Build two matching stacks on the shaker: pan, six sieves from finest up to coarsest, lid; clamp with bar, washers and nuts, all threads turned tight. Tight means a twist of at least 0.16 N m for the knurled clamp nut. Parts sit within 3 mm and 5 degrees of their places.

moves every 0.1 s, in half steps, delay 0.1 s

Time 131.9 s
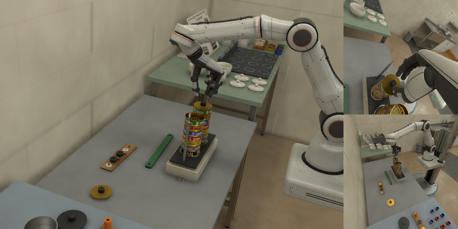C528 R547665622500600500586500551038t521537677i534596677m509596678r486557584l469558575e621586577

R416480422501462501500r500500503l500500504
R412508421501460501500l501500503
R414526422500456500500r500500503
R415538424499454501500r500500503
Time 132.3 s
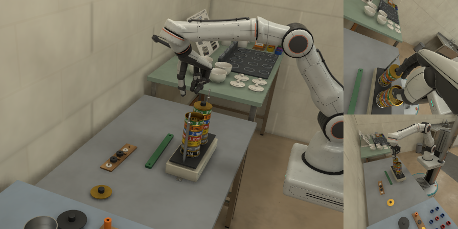C528 R530660606501600500570499572042t521535676i534598678m509598678r486557590l469557582e614590570

R418546427499452504500r500500503
R419552428499450504500
R419554428499448504500
R422556428499448504500
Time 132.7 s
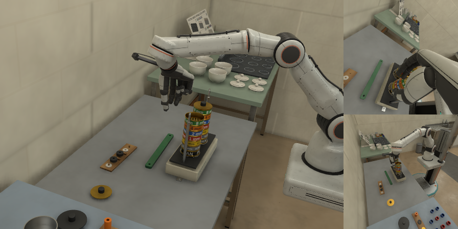C528 R512670590502600500540499592042t521535676i534598678m509598678r486557593l470556584e606597562

R423558429499448504500
R421562429499446504500
R422562431499446504500
R423564429499448504500
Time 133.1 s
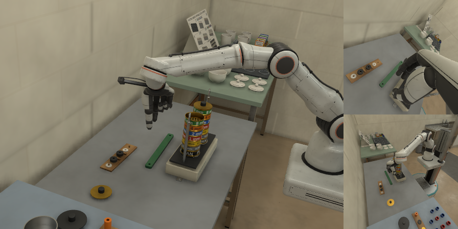C528 R495682574502600501502499600042t521535676i534598678m509598678r486557593l470556584e600604556

R426564432499450504500
R426568432499452504500
R428570434497452506500
R429574435496454504500
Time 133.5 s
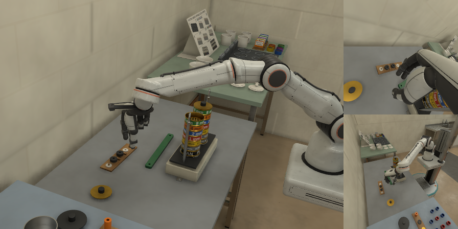C528 R478697559502600501465500594042t521535676i534598678m509598678r486557593l470556584e594615550

R432578438497456503500
R439582445499462504500
R447582451497466506500
R461576463497474506500
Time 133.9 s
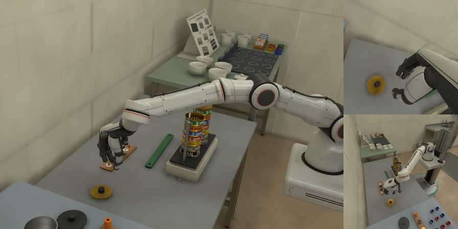C528 R462716545502600501435501576042t521535676i534598678m509598678r486557593l470556584e585635546

R475568477497480506500
R486554488499486504500
R494538497497492503500
R499520499
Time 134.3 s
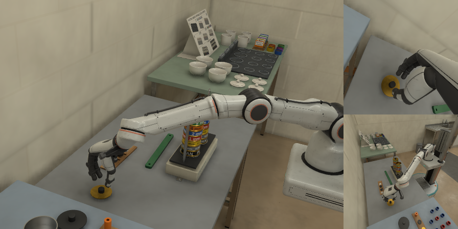C528 R457728540501600501426500567042t521535676i534598678m509598678r486557593l470556584e584642545

hold
hold
R503498500
R503500500t500502500i500496500m500497500
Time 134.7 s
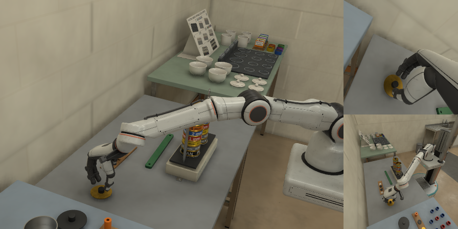C528 R457731540500600500425500566042t521535676i534598678m509598678r486557593l470556584e584643546

R503508500t500508500i500490500m500491500
R501516501t500512500i500487500m500488500
R503522503t500511500i500487500m500488500
R503518503t500510500i500493499m500494500
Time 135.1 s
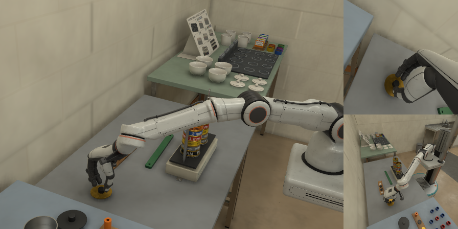C528 R457733540500600500425500566027t521542677i534589679m509590678r486557593l470556584e583645546

R503512500t500503500i500496499m500495500
R503506500t500501499i500497499m500498499
Rt501508497i499494499m500495498r500500497l500500498
Rt502515495i498492498m499493496r500500496l501500496
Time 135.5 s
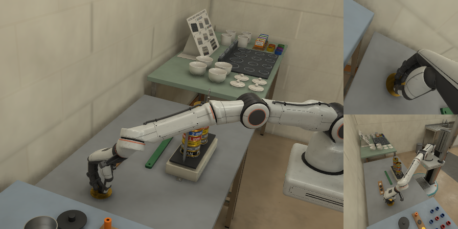C528 R457736540500600500425500566016t521546677i534582678m509584678r486557593l470556584e583646546

Rt502517494i498492497m499492496r500500496
Rt502517495i498491497r500500496l501501496
Rm500492497r500500496l501501496
Rr500501496
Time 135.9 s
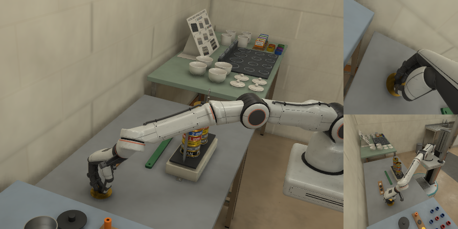C528 R457736540500600500425500566013t521548676i534581678m508583677r486557589l470556580e583646546

R504496501r500501496l500501497
R506474503r499501496l500501497
R507444504500502500500
R521414513501504501500r499501497l500501497
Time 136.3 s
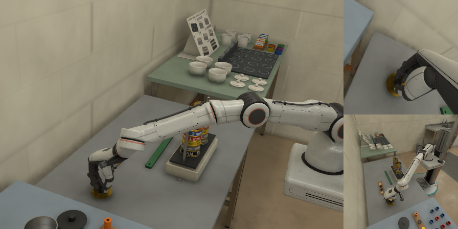C528 R457735540500600500425500566013t521547676i534581678m509583678r486558584l470558576e583645546

R538404525500506500500
R552398536500508500500
R560402545500510497500r500502498l500501499
R566408551500510497500
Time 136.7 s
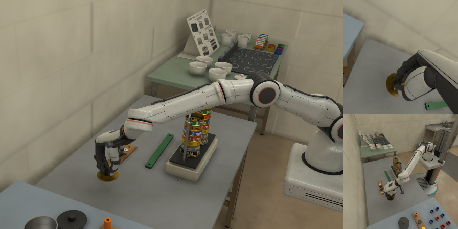C528 R463716545499600500428499569013t521548676i534581678m509583678r486558581l469559573e589624548

R566412556500512497500
R567416558501512499500
R568416559501512499500
R571418562500514497500
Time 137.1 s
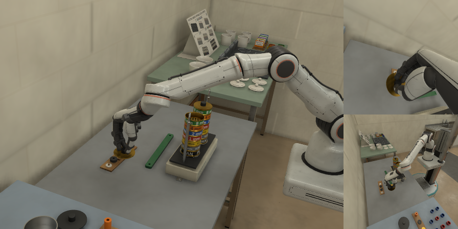C528 R477697556499600500434499575013t521548676i534581678m509583678r486560579l469560572e602603553

R570420563500514497500
R573422563500512497500
R573424563501512496500
R575428563501514496500
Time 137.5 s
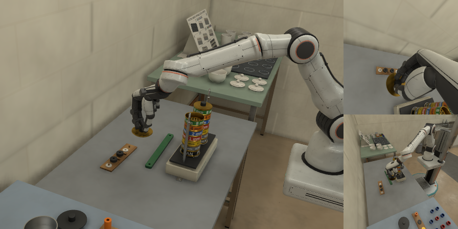C528 R492680569498600499441500581013t521548676i534581678m509583678r486560579l469560572e616588559

R578434563500514497500
R582440562500512497500
R588444562500512497500
R594458559501512499500
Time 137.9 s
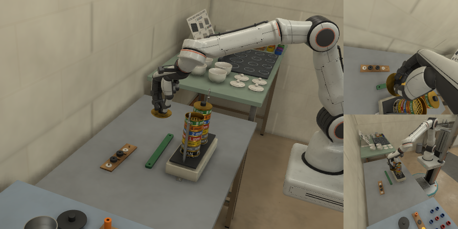C528 R509666583499600499449500586013t521548676i534581678m509583678r486560579l469560572e632579563

R601474558501510499500
R600500548501510496500
R593522535500510497500
R572542522
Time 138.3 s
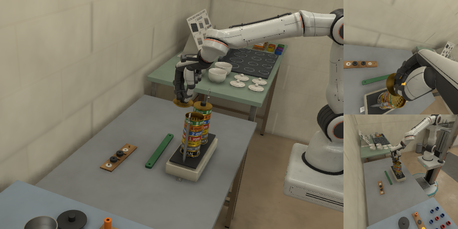C528 R532662595499600500457500590013t521548676i534581678m509583678r486560579l469560572e654572565

R551552512501504499500
R524548505501504496500
R510538502
R503520500
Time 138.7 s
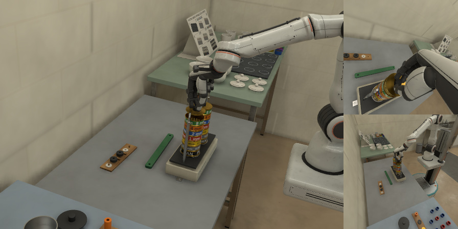C528 R541671597499600500459500591013t521547676i534581678m509583678r486560579l469560572e657572566

R501504501500500500500
hold
R501498501
hold
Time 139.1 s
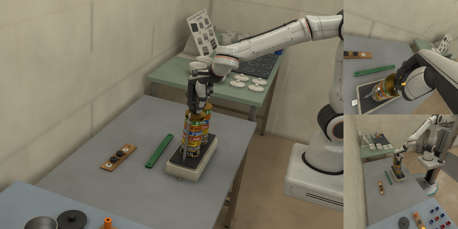C528 R541674598500600500459500591013t521548676i534581678m509583678r486560579l469560572e655572566

R501504501
R501510501
R501512501
R501510501
hold
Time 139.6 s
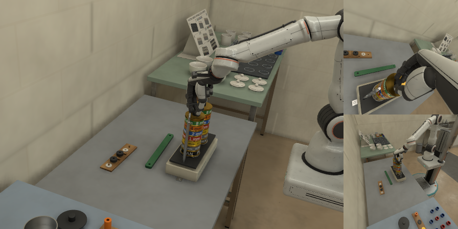C528 R540676598500600500459500591013t521547676i534581678m509583678r486560579l469560572e654572566

R503500500
hold
hold
Rt502514497i499493498m500494498r500501500
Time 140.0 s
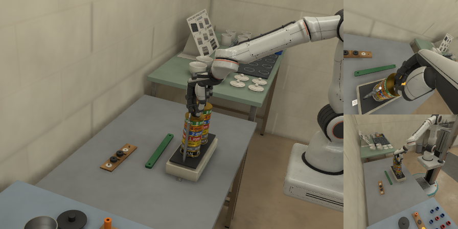C528 R540677598500600500459500591013t521547676i534581678m509583678r486560580l469560572e654572566

Rt501505499i499497499m500498499
R501496501t500499500i500501500m500501500r500499500
R501494501r500499500
R501492501t500498500i500502500m500502500
R503484500t500498500i500502500m500502500
R503470500t500495500i500506500m500506500r500500501l500499501
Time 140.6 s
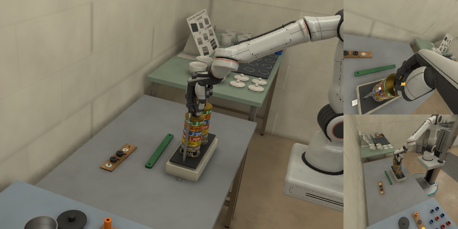C528 R540675598500600500459500591017t521545676i534583678m509585678r486559580l469560572e655572566

R501458501t500490500i500513500m500511500r500500505l501497504
R501452501t500488500i500515500m500513500r500499505l502496506
R501450501t500492500r500498510l500499506
R501450501m500505500l500499504
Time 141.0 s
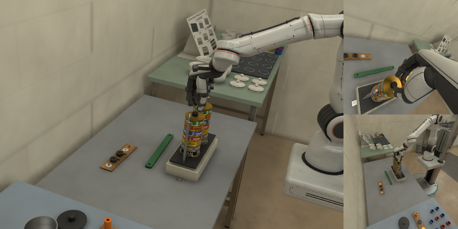C528 R541666598500600500459500591042t521534677i534597678m509597678r486559585l470556577e658572565

R503456500r500499506
R500472500r500500503l501500502
R500490500r500500503l501500502
Rl501500502
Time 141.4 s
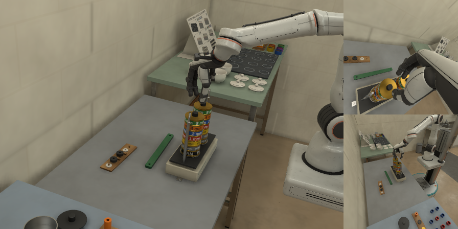C528 R540659598500600500459500591046t521533676i534600678m509600678r486557592l469556580e660571565

Rl500500503
hold
Rl500500502 B507496500
B519490500
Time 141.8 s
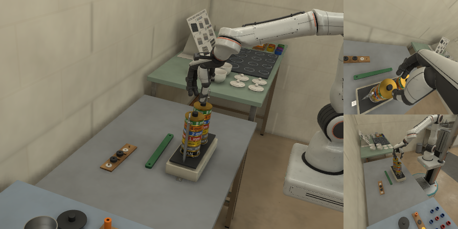C528 R540659598500600500459500591046t521532676i534600678m509600678r486557594l469556584e659571565

R500500506 B533484500
B543479500
B550476500
B552475500
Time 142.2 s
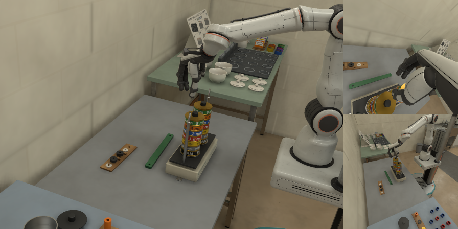C528 R529659610500600500459500591046t521532676i534600678m509600678r486557594l470556584e650571576

B551475500
B545478500
B537482500
B524488500
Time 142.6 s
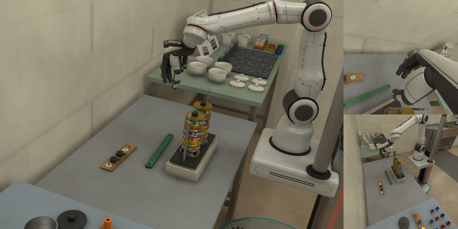C528 R511659629501600500459501591046t521533676i534600678m509600678r486557594l470556584e631571597

B511494500
hold
hold
hold
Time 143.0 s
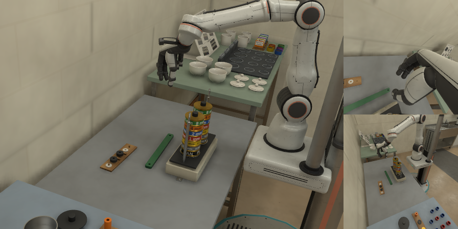C528 R510659631500600500459500591046t521533676i534600678m509600678r486557594l470556584e629571599

hold
hold
hold
hold
Rt500497501i499505501m500497498
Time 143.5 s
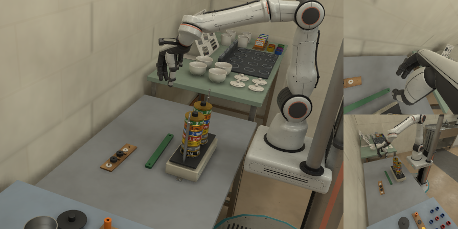C528 R510659631500600500459500591046t521533676i534600678m509600678r486557594l470556584e629571599

Rt500484503i496520503m499479485
Rt501469502i495530502m498468463
Rt501464500i493538498m500467439
Rt501468496i492528495m500483447
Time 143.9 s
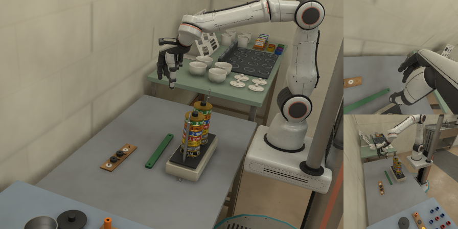C528 R510659631500600500459500591067t521510679i530625681m508572651r486557594l470556584e629571599

Rt500480496i494517495
Ri496506498m501500489
Ri498506498m501500496
hold
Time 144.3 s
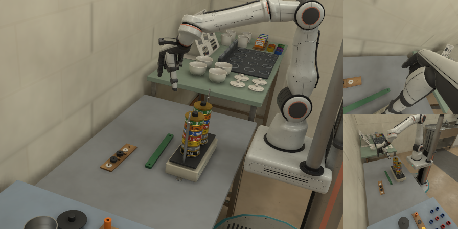C528 R510659631500600500459500591098t521484675i523646677m508562607r486557594l470556584e629571599

R501500501t500502500i499499500
R501514499500508500500t500507502i499493502
R501534496500520500500t500512501i500489501
R499550493501532501500t500515501i500486501
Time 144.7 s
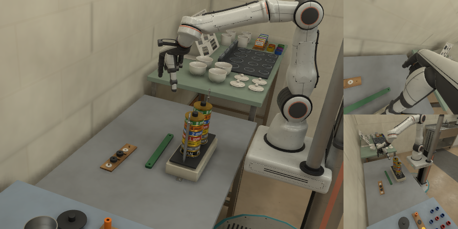C528 R510661631500600500463500593093t521488676i521644678m509562606r486557594l470556584e628571599

R497560491501542501500t500512500i500488500
R497562491501548499500t500510500i500488500
R499562493501550499500t500512500i500488500
R499556493501550499500t500512500i500488500
